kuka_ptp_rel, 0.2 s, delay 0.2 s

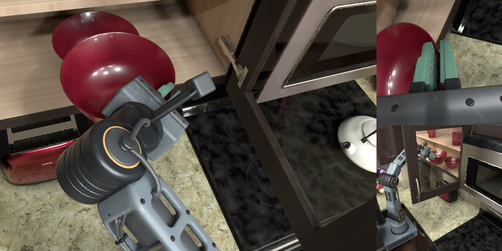R joints -26 -6 72 -61 86 -97, 442 6 637, 63 -66 -41, -78 -52 -35, 7. Torso joints 578. Camera 167 153 1023, 46 -34 -82, -37 -91 16

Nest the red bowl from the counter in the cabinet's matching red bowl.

PTP_REL {A1 1.95, A2 6.70, A3 -8.45, A4 0.63, A5 -1.12, A6 -0.96}
GRIP(0.0)
